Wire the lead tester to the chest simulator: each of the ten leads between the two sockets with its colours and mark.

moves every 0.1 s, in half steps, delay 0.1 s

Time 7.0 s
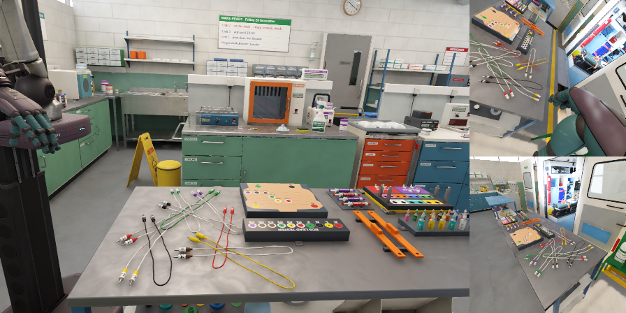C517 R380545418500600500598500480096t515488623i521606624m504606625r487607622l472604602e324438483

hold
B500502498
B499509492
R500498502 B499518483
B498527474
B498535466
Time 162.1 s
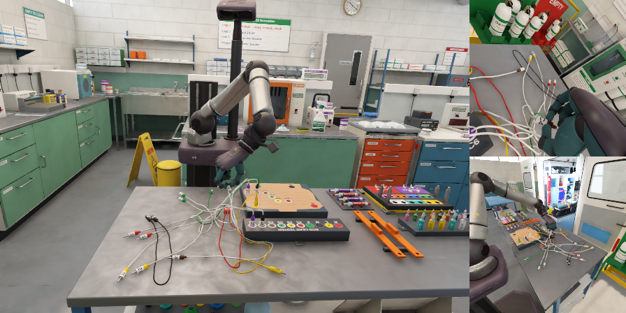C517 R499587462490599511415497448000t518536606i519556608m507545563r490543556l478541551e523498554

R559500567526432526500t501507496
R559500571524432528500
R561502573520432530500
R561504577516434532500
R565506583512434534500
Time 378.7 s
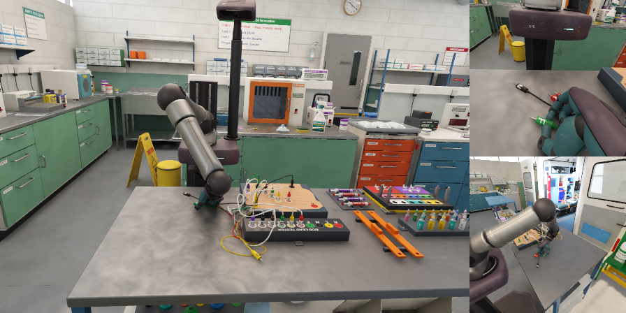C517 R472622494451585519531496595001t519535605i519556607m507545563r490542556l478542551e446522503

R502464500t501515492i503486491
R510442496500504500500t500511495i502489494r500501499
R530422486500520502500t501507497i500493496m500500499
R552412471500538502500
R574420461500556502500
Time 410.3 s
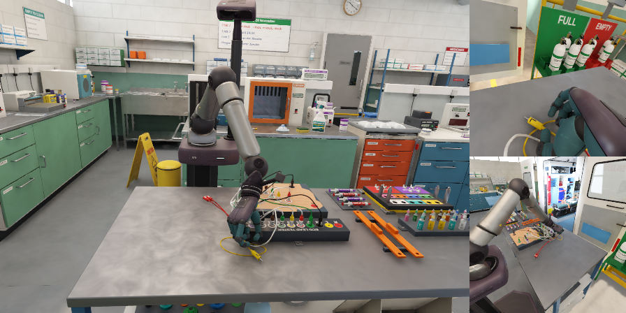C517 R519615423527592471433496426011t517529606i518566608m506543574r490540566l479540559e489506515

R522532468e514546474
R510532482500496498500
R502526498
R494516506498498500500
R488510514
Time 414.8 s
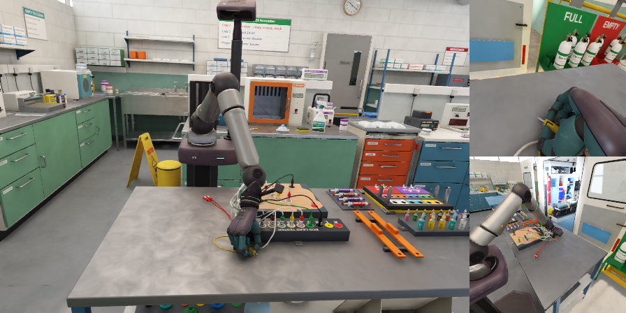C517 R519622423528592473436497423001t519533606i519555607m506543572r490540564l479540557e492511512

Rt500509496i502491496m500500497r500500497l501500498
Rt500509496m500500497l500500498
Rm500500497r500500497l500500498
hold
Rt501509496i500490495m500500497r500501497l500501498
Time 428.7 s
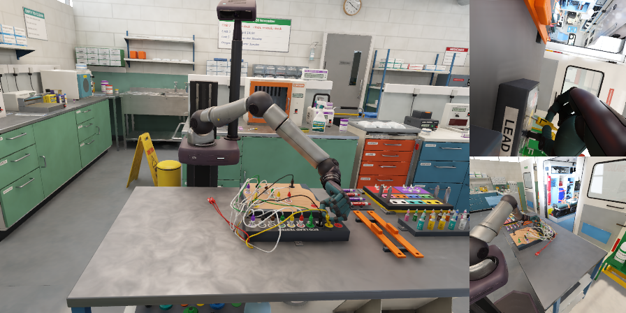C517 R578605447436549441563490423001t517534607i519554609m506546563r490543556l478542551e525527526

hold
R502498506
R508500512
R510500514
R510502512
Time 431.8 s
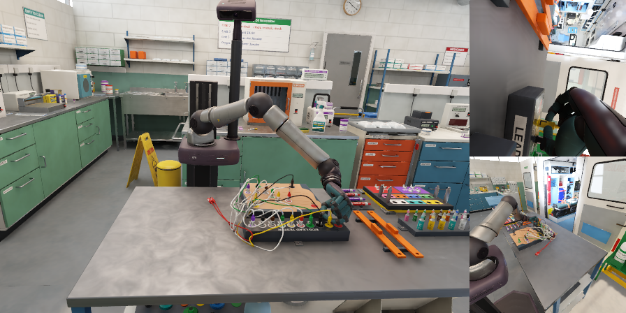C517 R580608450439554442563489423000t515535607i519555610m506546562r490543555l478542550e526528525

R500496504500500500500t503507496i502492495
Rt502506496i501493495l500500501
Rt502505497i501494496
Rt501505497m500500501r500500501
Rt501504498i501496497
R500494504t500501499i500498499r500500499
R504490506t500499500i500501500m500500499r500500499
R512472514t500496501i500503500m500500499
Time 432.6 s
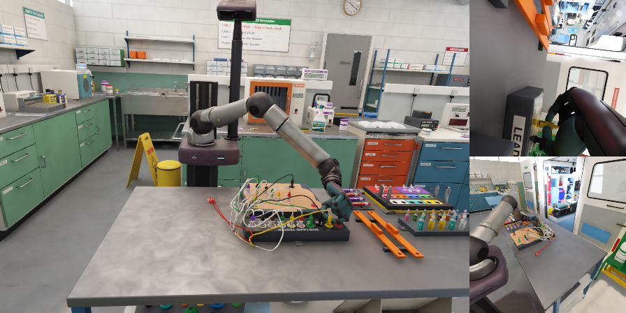C517 R581607450439554442563489423001t516534607i518555610m506545563r490543555l477542551e526527526

R516452524500500498500t500494501i499505500
R506432532504494496500t500493500i499511499m500499505r500500503l501498503
R488420534508486492500t501497499i499508499r500499504l500499503
R462428532510480490500t501500499m500498508r500498507l501499503
R444446533512478488500i500501499m500499507r500499503l501498504
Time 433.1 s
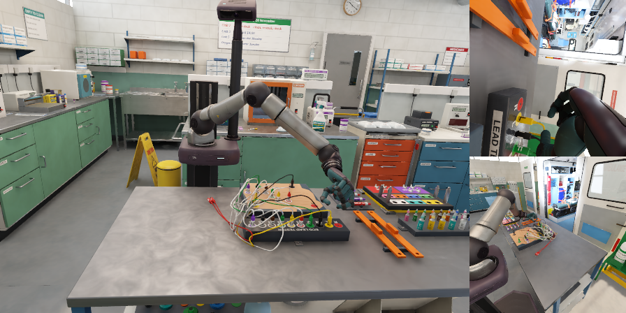C517 R582595455444558441567489426013t517527607i517565609m506544566r490542559l478541554e522518528

R430468533516474486500m500500506r500500502
R422476533520470484500m500500504r500500502l501499503
R414484535524464482500
R410486537526460482500m500500501r500500502l501500502
R410490537530458484500r500500502l500500502
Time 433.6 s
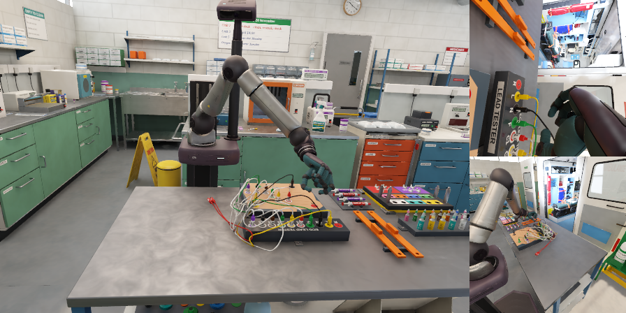C517 R565589462469573439583490445011t517528607i517566608m506543574r490541563l479539558e495492531

R414492535532456484500r500500502
R418494531534456486500
R420496531534456488500r500499501
R424496529534458492500
R426498525534458492500
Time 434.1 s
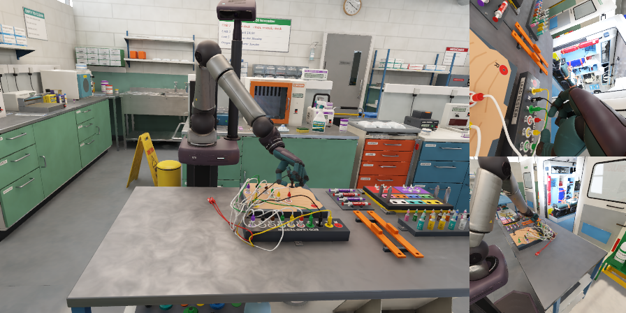C517 R548588470495588453596492473011t517528607i517566608m506543574r490540566l478539559e470483536

R432498523532458494500
R432498521532458496500
R436498521534458498500
R434500521534458500500
R432504521536456502500e492518474
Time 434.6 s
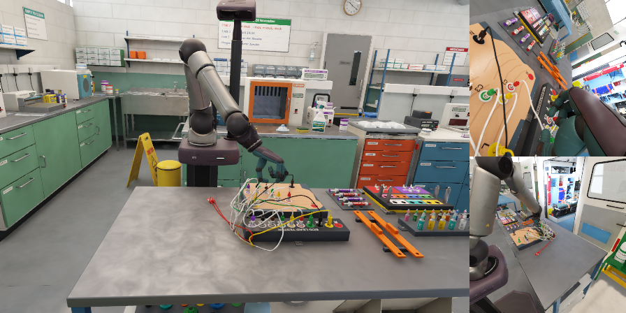C517 R535588475507597475600492500011t517528607i517566608m506543574r490540566l478539559e460483536

R428504521536454506500e494524464
R424506523538452510500
R420510525540450513500
R414514529542446517500
R410520531542444519500
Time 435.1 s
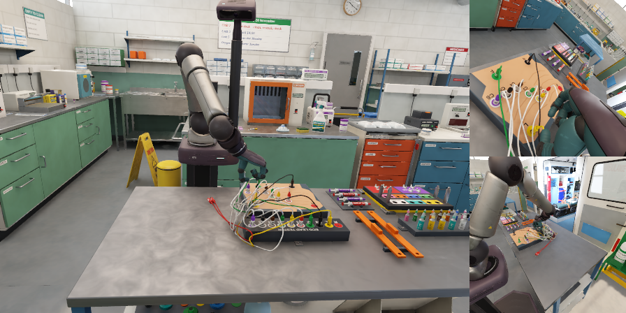C517 R519590482504600506594494535011t517528607i517566608m506543574r490540566l478539559e457487530

R406528535540442523500
R402538539538442528500
R403554541534444530500
R405568541530448530500
R420576535522458526500
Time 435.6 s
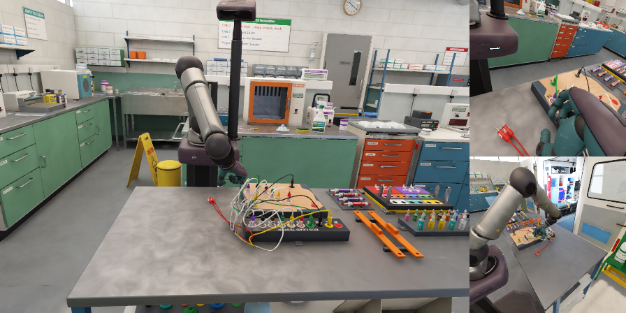C517 R496598491476592531572495570011t517528607i517566608m506543574r490540566l478539559e459498517

R440578527516468520500
R462570516508480512500
R478556510504490506500
R488534504
hold
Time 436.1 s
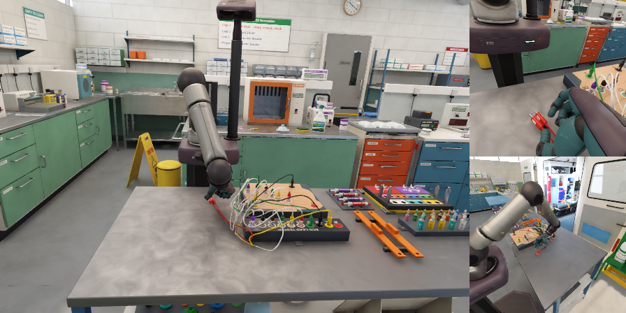C517 R484612495459585534558496581011t517528607i517566608m506543574r490540566l478539559e463509509

hold
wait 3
R490504522500492500500
R483512544500486500500e508486508
R475520562500478500500
R473524564500472500500
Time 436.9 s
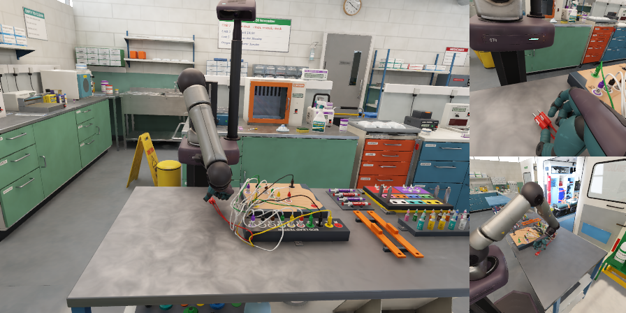C517 R483614498458585532555496584011t517528607i517566608m506543574r490540566l478539559e463509509

R477530552500476500500
R484532536500482500500
R492526518
R498514504
R504506490
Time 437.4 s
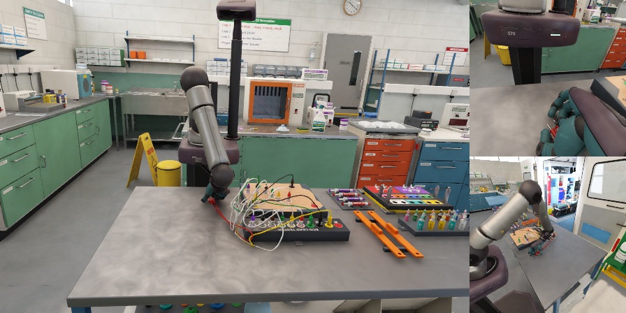C517 R478621508453585525541496591011t517528607i517566608m506543574r490540566l478539559e465508509

R508502482498500500500m500500501
R512502476
R512504474
R512506476m500500502
R510508478
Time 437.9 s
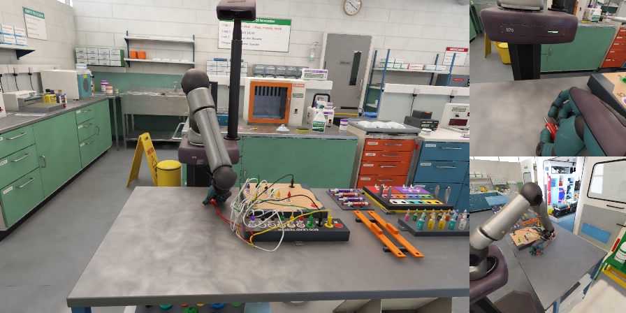C517 R481621504453585524540496591011t517528607i518566608m506543573r490540566l478539559e466510507

Ri500499500
Rm500500503
R498506498500500502500m500501504
hold
Rm499501505
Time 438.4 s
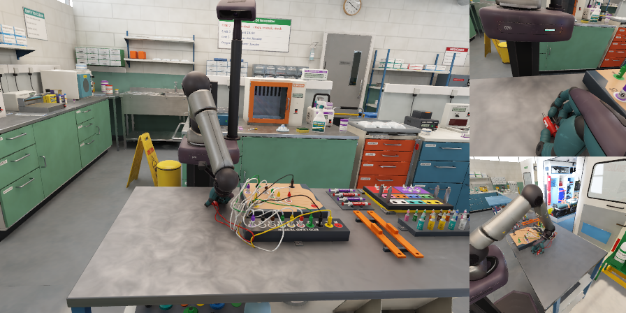C517 R482622501453585524540496591011t517528607i518566608m507543572r490540566l478539559e467511507

hold
Rm499501506
hold
hold
Rm500501506
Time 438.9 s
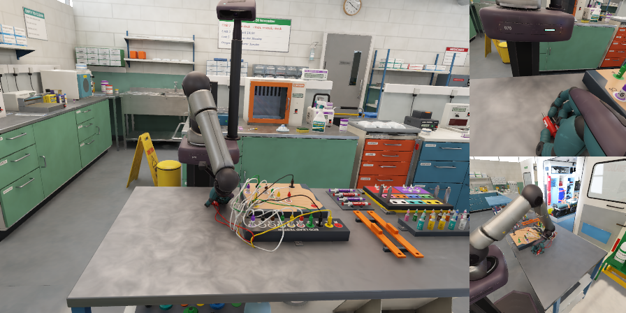C517 R482622501453585524540496592011t517528607i518566608m506543573r490540566l478539559e467511507

hold
Rm500502506
Rm500502506
hold
Rm500502506
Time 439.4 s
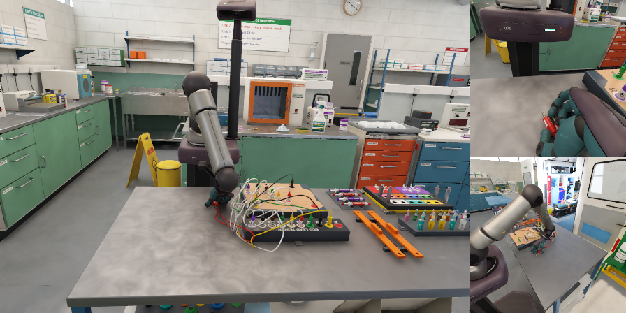C517 R482621501453585524540496592011t517528607i518566608m506543573r490540566l478539559e467511507

Rt500501500
Rt500505500m500501502
Rm499500501
hold
Rt500499499i500498499
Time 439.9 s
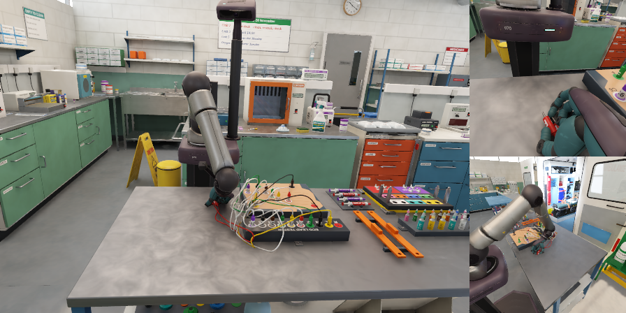C517 R482622501453585524540496592008t518531607i518566608m506544572r490540566l478539559e467511507

Rt500502498i501495498m500500501r500500499l501501499
Rt500505497i501492497m500500497r500500497l501500497
Rt500508497i501492497l501500497
Rt500507497m500500497r500500497l501500497
Rt500508497i501493498m500500497r500500497l501500497
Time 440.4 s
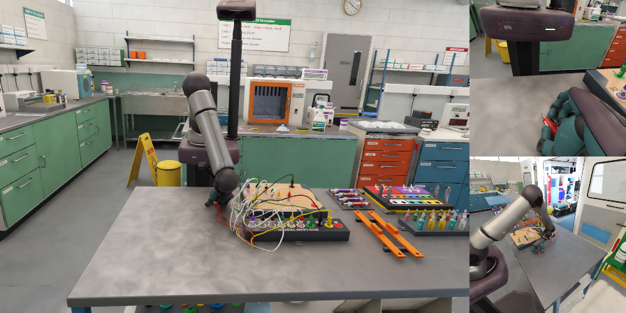C517 R482622501453585524540497592004t518533605i518561606m506544569r490540563l479539557e467512507

Rm500500497
Rt499507497i501493497m500500497r500501497l500500498
Rt499507498i501492497m500500497r500501497l500500498
Ri501492496m500501498
Rr500501498l500501498
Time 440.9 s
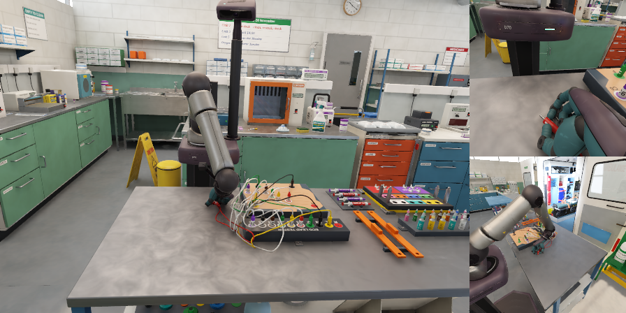C517 R482622501453585524540497592001t519536605i518560607m506544564r490541558l479539553e467512507

Rm500501499
hold
Rr499501499l500501499
R488502508500506500500
R474500518500514500500
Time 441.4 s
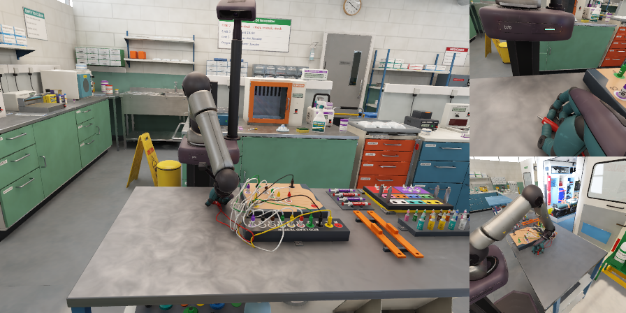C517 R482622501453585524540497591001t519536605i518559607m506545563r490542556l478541551e467512507

R460500524500520500500
R458502527500522500500t500507497i502492496l500501500
R466502520502516500500
hold
R490502506500504500500
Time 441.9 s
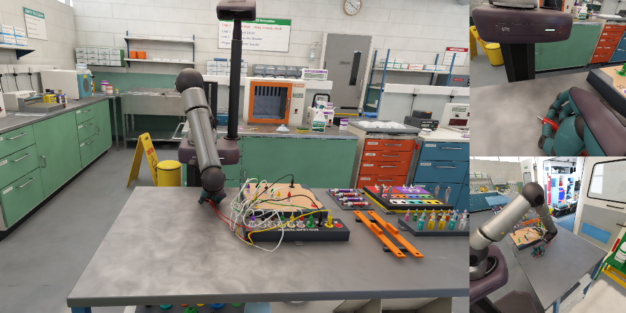C517 R475622505456585530552496586001t518536605i519559607m506545562r489543556l478542551e461509508

hold
hold
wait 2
Rt500507498
Rt500503499i500496498
Rt500499500i500501500
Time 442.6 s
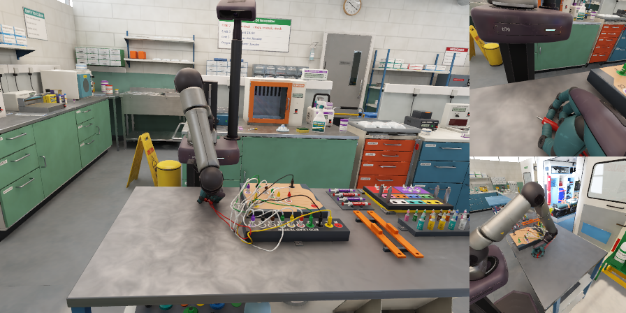C517 R475622506457585530552497585001t519536605i519559607m506545562r489543556l478542551e460509509

Rt500497500i500502500
Rt500496500i500504500
hold
hold
Ri500501500
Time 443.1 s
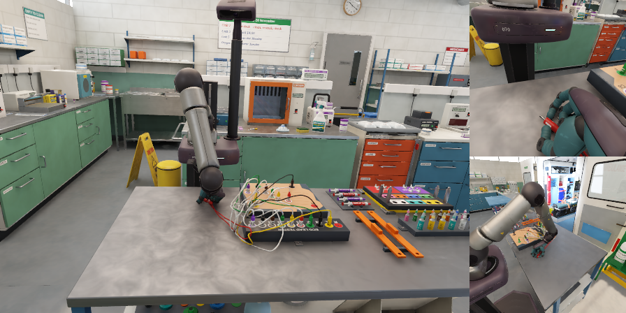C517 R475622506457585530552497585006t519533605i519562608m506545562r489543556l478542551e460509509

Rt500499500
hold
hold
R500502500500504498500
R502502496498510496500
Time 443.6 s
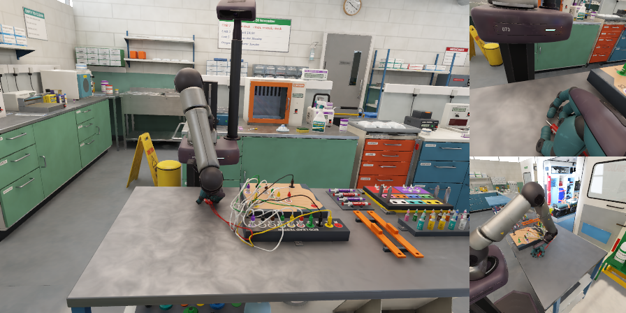C517 R475622506457585530552497585007t519532605i519563608m506545562r489543556l478542551e460509509

R502500494494518492500
R502500494492520490500
R502500494492522488500
R504502496492520490500t499500501
R504502496492520490500
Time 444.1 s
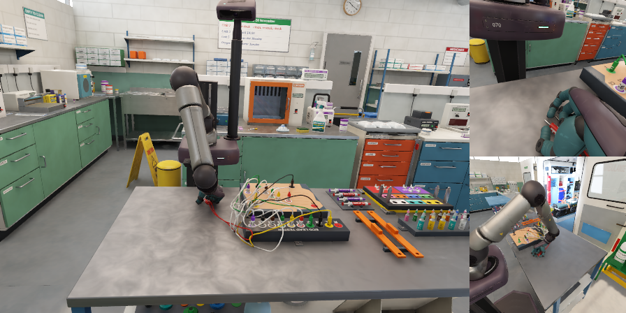C517 R476622505465588531562496579007t519532605i519563607m506545562r489543556l478542551e456508510

R504504496492518492500t498500501
R504504496494514492500
hold
Rt497498501
Ri500501501
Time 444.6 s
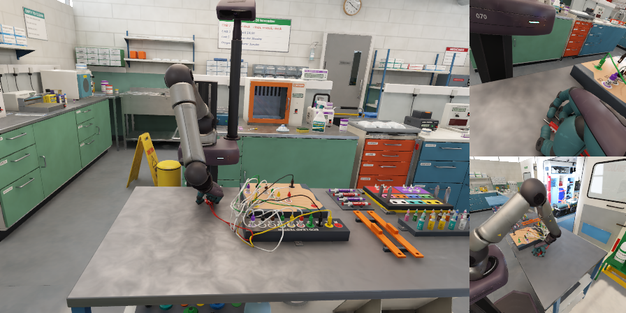C517 R477623504474592530570496571006t520533605i519563607m506545562r489543556l478542551e451506512

hold
Rt497497502i500502501
R500504498500504500500t495491503i498508501m500499505r500500503l501498502
R500502496500508500500t495488504i498509501m500498507r500499504l500499503
R504502496500516500500t494489503i497509501m500499508r501498507l501498506
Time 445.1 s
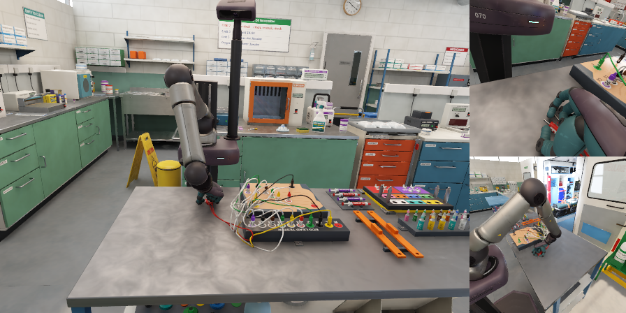C517 R478622503475592531571496570010t519530604i518566607m506544565r489543558l478541552e451506512

R508504498500522500500t495491501m500500506l500499503
R508506502500524498500t495493501m500500502r500500503
R504506502500524498500t498499501i500498499m500500503r500499503l501499503
R496506498500524500500t500505500i501493498m500499500r500500501l501500501
R488506494500524500500t501510499i502489496m500500497r500500497l501501499
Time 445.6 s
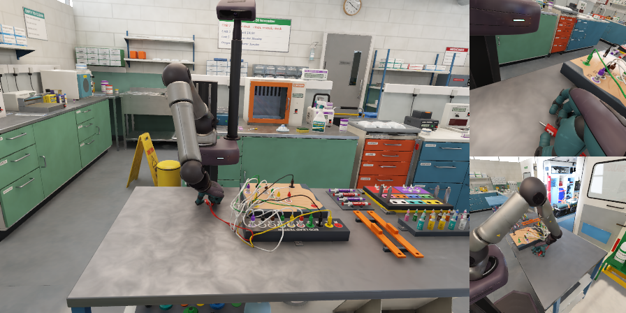C517 R479622503479592534581496559020t517523605i516572608m506544572r490541564l478539556e449505513

R490506490500522500500r500500497l501501497
R496506486500520498500t501507499i501494499m500500497r500500497
R504504480500516500500t500493502i499506503m500499505r500500502l500499504
R510504478500514500500t499490503i498509504m500500507r500501503
R508506482500510500500t499489503i498510504m500501508
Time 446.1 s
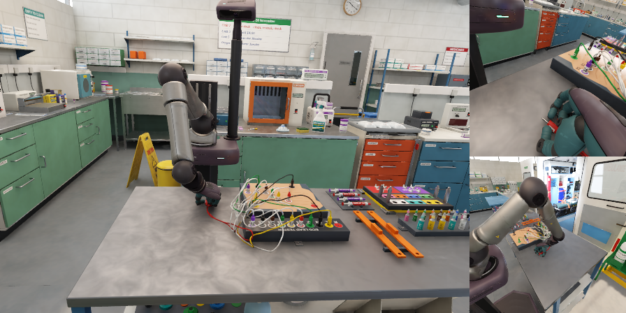C517 R479622501485592536589496546005t518532604i518562605m506543569r490541562l479540556e445506514

R504508490t498492502i498506502r500500502
Ri499504501m500501504
hold
Rt496497501i499502500r500499501
Ri499501500
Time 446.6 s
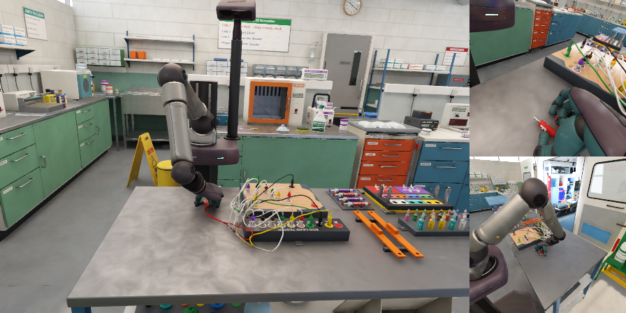C517 R480622498487592537591496542019t519523606i517571608m506544574r490541565l479539560e445506513

Rt496498501
Ri499500500
Rm500500502
R496512496502512502500t498503501i500495500m500500501e502508494
R492514488502528502500t499503501i501495500m500500499
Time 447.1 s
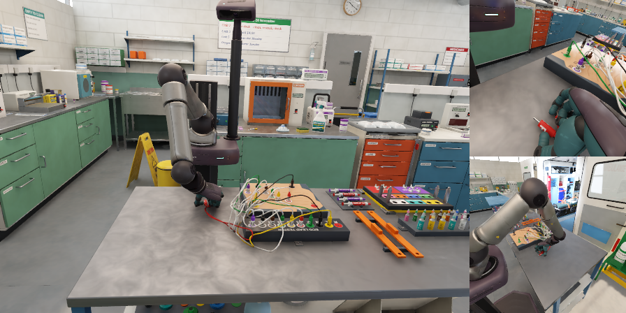C517 R480622498487592537591496542020t518523606i517571608m506544575r490540566l479539560e445506513

R490514488502530502500t499503501i501494500m500500499
R490514492t498502501i501495500
Rt497501501i500495500
R496512500500504500500t497496501i500495500
Ri500496500
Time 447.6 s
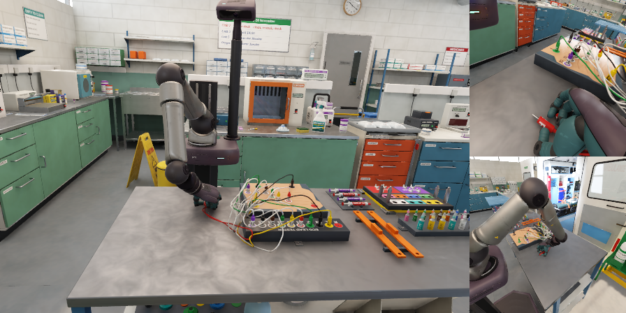C517 R480622496492592539596496528010t520528605i518563607m506544573r490540566l479539560e443506514

Ri500496500
Ri500496501
Ri500496501
Ri500496501
Ri500496501
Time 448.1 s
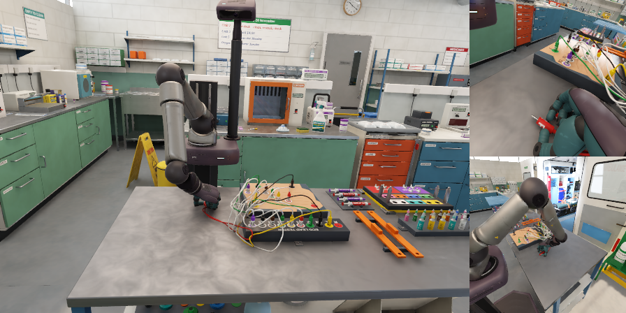C517 R480622496493592539596496527009t520526605i519557607m506543573r490540566l479539560e443506514

Ri500496501
Ri501496501
Rt497499501i500500501
Rt497503500i500498498m500500499r500500498l500500499
Rt498507499i501495497m500500497r500500497l501500497
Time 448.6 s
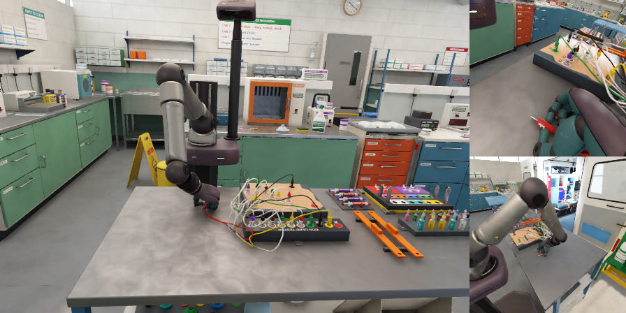C517 R480623496492592539596497527006t520527605i519553607m506544573r490540566l479539559e443506514

Rt498508499i501493496m500500497
Rt498507499i501493497m500500497r500500497
R498510502i501492497m500500497r500500497l500500497
Ri502491496m500500497
Rt498505498m500500497r500500497
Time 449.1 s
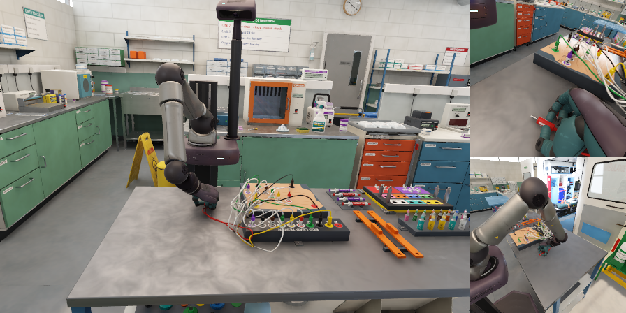C517 R479622496492592539596497527001t520532605i519553607m506544569r491540561l479539555e443506514

Rm500500497r500500497l500501498
hold
Rm500500497r500501498l500501498
hold
hold
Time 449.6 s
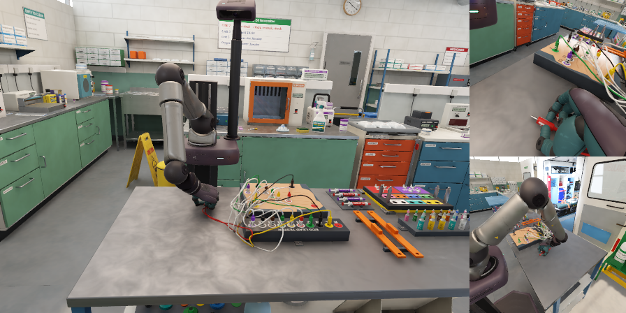C517 R479622496492592539596497527000t520533606i519553607m506544564r491540558l479540553e443506514

Rm500501499r499501499l500501499
hold
hold
Rr500501499l500501499
hold
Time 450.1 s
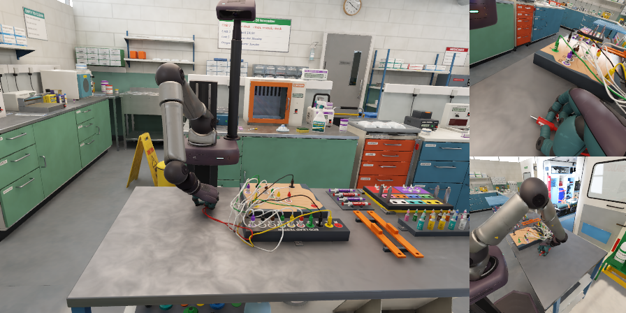C517 R479622496493592539596496527001t520533606i519553607m506545563r490541557l478541551e443506514

R500508504t499508495i503487492r500502499
R500500504t499510494i503485491
R500484500
R500460492
R498436470502506500500t499508495i503486491
R493418440502514502500t499503497i502490494m500500499
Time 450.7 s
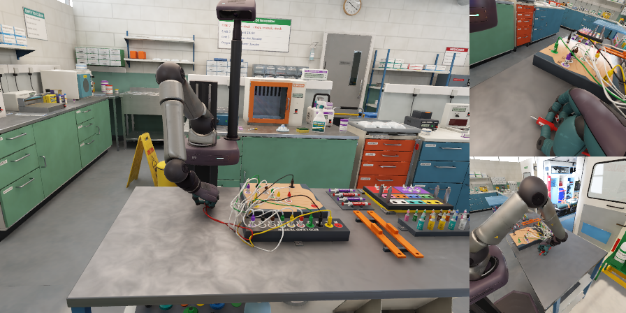C517 R479620495492592539596497527001t520534606i519554608m506545563r490543556l478542551e443504516

R491412410502526502500t499501498i502492495
R493414388504534502500
R494424374504544500500t499502497i501491494
R500432368506548500500t500505496i500490493
R506438364506554500500t500506496i500488493
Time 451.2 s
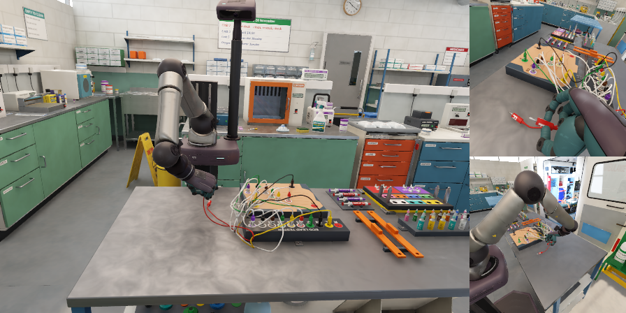C517 R479601475499591542600497507001t519533606i521553608m506545562r490543556l478542551e444502517

R516444364506556500500t501508495i503487492
R530450366506556498500t500509494i503486490
R546454369504554498500t501510493i503484488
R566460379506554498500i503484489
R587466391506552498500
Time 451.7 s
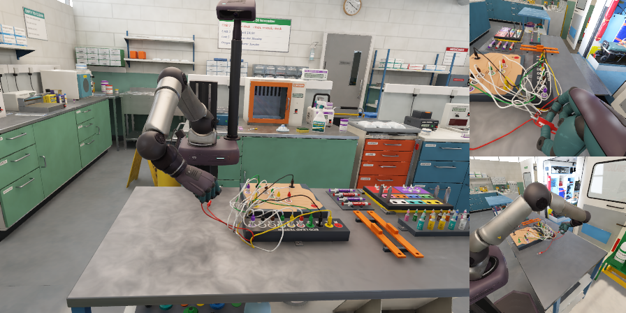C517 R485589444518589543594498465000t519534606i519553608m506545562r490543556l478542551e446510510

R607474409506548496500
R623482426504544496500e568518479
R635488446504540496500e574508485
R644492462504536494500
R648498482504532494500
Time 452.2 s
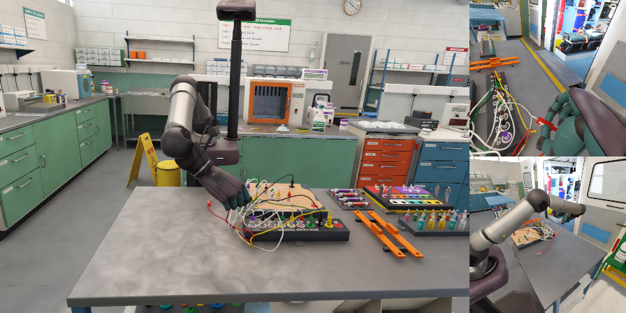C517 R510583425534586538575499434000t520534606i519553608m506545562r490543556l478542551e459515505

R648506506504528494500
R644512530504524494500
R639518550504520496500
R635520564502518496500
R633522570502514496500t499505496i502488492
